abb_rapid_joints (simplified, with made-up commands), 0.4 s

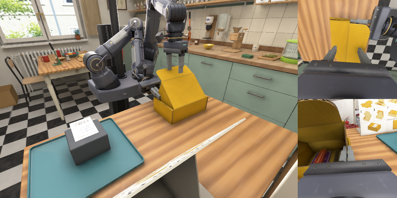R joints -86 80 -51 129 49 -42 26, 477 -34 95, 98 -9 -20, -10 -99 -3, 2. L joints -48 35 -30 81 -4 71 -71, 489 45 217, 9 -1 -100, -99 7 -9, 68. Torso joints 513. Base. Camera 947 -424 419, -72 50 -49, 58 81 -2
T_ROB_R: MoveAbsJ [-86.4,79.6,-51.1,129.1,48.8,-42.5,25.9], v10, fine, tool0;
T_ROB_R: g_MoveTo 2.2;
T_ROB_L: MoveAbsJ [-48.3,34.7,-30.0,80.6,-3.8,71.2,-71.2], v10, fine, tool0;
T_ROB_L: g_MoveTo 67.6;
Set_torso [513.2];
Set_base [0.0,0.0,0.0];

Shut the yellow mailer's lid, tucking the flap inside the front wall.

T_ROB_R: MoveAbsJ [-86.2,79.2,-51.3,129.0,48.5,-42.0,25.7], v10, fine, tool0;
T_ROB_R: g_MoveTo 0.1;
T_ROB_L: MoveAbsJ [-46.9,36.4,-29.2,86.5,-3.8,63.6,-71.0], v150, fine, tool0;
T_ROB_L: g_MoveTo 67.7;
Set_base [0.0,0.1,0.0];
